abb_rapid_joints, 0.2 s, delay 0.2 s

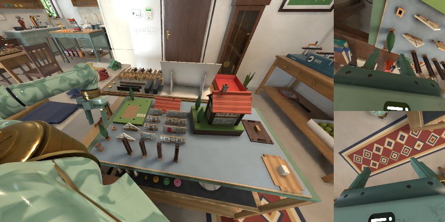R joints 50 133 -51 131 -91 84 -128, 230 -489 244, 1 -1 -100, 95 33 0, 110. L joints 108 113 -102 112 147 -133 -91, 209 529 152, -26 -21 -94, 63 -78 0, 54. Torso joints 317. Base. Head 39 42. Camera 139 53 540, 58 47 -67, 63 -77 0
T_ROB_R: MoveAbsJ [50.3,133.1,-50.6,131.0,-90.5,84.0,-128.1], vmax, fine, tool0;
T_ROB_R: g_MoveTo 110.0;
T_ROB_L: MoveAbsJ [108.4,113.1,-101.9,111.9,146.6,-132.6,-91.3], vmax, fine, tool0;
T_ROB_L: g_MoveTo 54.4;
Set_torso [317.0];
Set_base [0.0,0.0,0.0];
Set_head [39.3,41.9];

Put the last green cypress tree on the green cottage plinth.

T_ROB_L: MoveAbsJ [111.9,113.6,-111.4,111.4,137.1,-123.9,-97.8], vmax, fine, tool0;
T_ROB_L: g_MoveTo 49.4;
